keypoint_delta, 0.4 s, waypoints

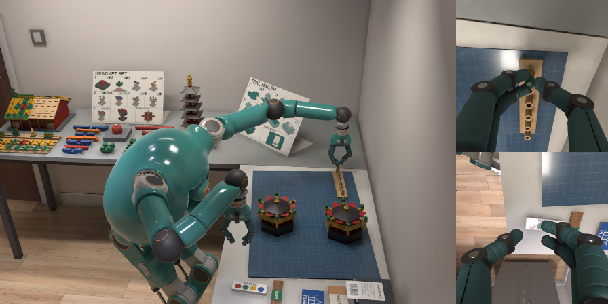R -3 1086 1303, 0 100 0, 100 0 -6, 24, tips 0 -21 145, 12 20 146, -12 20 147. L 464 1179 1941, 1 100 0, 100 -1 -7, 3, tips 0 11 144, 12 -10 146, -12 -9 146. Base. Camera 2008, -2 50 87, 100 3 0

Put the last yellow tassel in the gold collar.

R500500500505500500496500501t500500500i500499500m500500500 L476446469497499501506499501t500495498i500504499m500504499 B500500500
